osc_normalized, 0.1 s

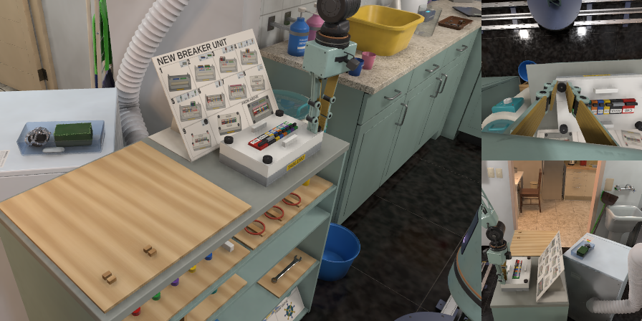R 612 37 927, 0 0 -100, 18 98 0, 23. Base. Camera 85 1038 1511, 52 -65 -55, -75 -65 6

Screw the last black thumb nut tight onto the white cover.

[0.000, 0.000, 0.000, 0.003, -0.002, -0.235, 0.85, 0.000, 0.000, 0.000]
